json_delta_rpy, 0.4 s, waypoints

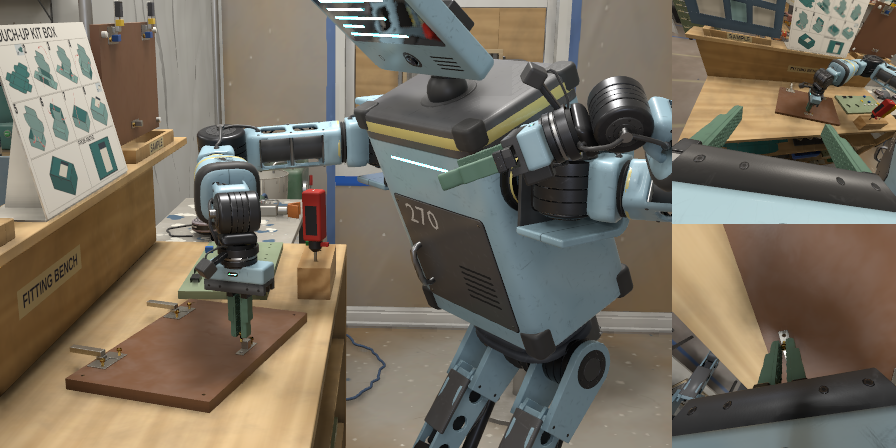R 460 -91 64, -1 0 -100, 66 -76 0, 8. L 330 332 397, 61 -69 -39, -75 -66 -1, 110. Base. Camera 1011 1200 600, -48 -84 -24, -87 50 0

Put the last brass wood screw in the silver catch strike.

{"right": {"position": {"x": 0.2, "y": 1.2, "z": -8.5}, "rotation": {"roll": 0.2, "pitch": -0.1, "yaw": 0.1}, "grip": 0.00}, "left": {"position": {"x": -0.1, "y": -0.6, "z": 0.3}}, "base": {"forward": -0.2, "left": 0.0, "turn_left": 0.0}}
